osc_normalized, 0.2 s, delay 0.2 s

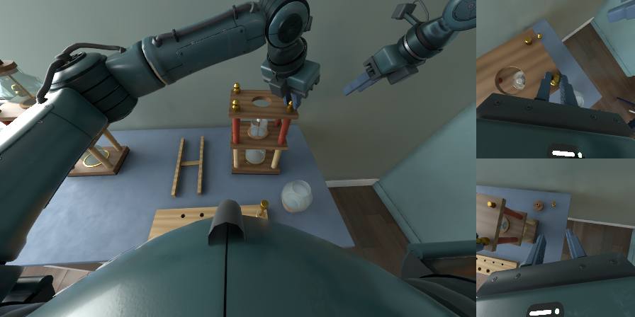R 518 -347 323, 47 18 -86, 35 -94 0, 40. L 480 -165 311, 33 -39 -86, -76 -65 0, 18. Base. Head -3 50. Camera 106 -4 533, 64 -3 -77, -5 -100 0

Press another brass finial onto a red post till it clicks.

[0.000, 0.000, 0.000, 0.000, 0.000, 0.000, 0.27, 0.001, 0.000, 0.004, 0.013, 0.009, 0.000, 0.35, 0.000, 0.000, 0.000, 0.000, 0.000]
